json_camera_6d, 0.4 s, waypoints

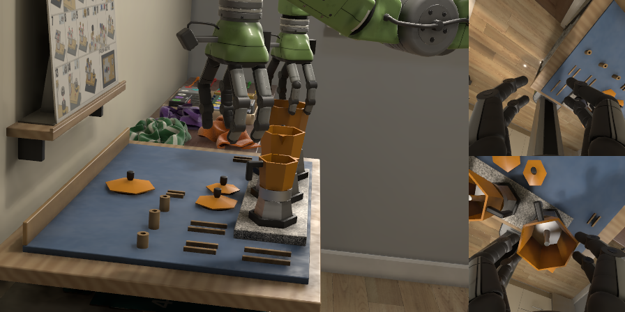R 112 -113 1616, -7 96 27, -43 -27 86, 89, tips 19 -52 146, 18 53 146, -18 52 146, -18 -53 147. L -4 -42 1077, -8 96 26, -48 -27 84, 61, tips 18 38 146, 18 -38 147, -18 -38 147, -18 38 147. Base. Camera 1329, 8 -96 -26
{"right": {"position": [0.112, -0.113, 1.616], "rotation": [-0.901, 0.055, -0.431, -0.429, -0.269, 0.862], "gripper": 0.089, "thumb": [0.019, -0.052, 0.146], "index": [0.018, 0.053, 0.146], "middle": [-0.018, 0.052, 0.146], "ring": [-0.018, -0.053, 0.147]}, "left": {"position": [-0.004, -0.042, 1.077], "rotation": [-0.877, 0.063, -0.477, -0.475, -0.268, 0.838], "gripper": 0.061, "thumb": [0.018, 0.038, 0.146], "index": [0.018, -0.038, 0.147], "middle": [-0.018, -0.038, 0.147], "ring": [-0.018, 0.038, 0.147]}, "base": [0.000, 0.000, 0.000]}

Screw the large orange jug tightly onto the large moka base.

{"right": {"position": [0.111, -0.103, 1.619], "rotation": [-0.901, 0.053, -0.430, -0.428, -0.269, 0.863], "gripper": 0.084, "thumb": [0.019, -0.048, 0.146], "index": [0.018, 0.052, 0.146], "middle": [-0.018, 0.045, 0.146], "ring": [-0.018, -0.052, 0.146]}, "left": {"position": [-0.004, -0.043, 1.077], "rotation": [-0.877, 0.063, -0.477, -0.475, -0.268, 0.838], "gripper": 0.060, "thumb": [0.018, 0.038, 0.146], "index": [0.018, -0.039, 0.147], "middle": [-0.018, -0.039, 0.146], "ring": [-0.018, 0.038, 0.147]}, "base": [0.000, 0.000, 0.000]}
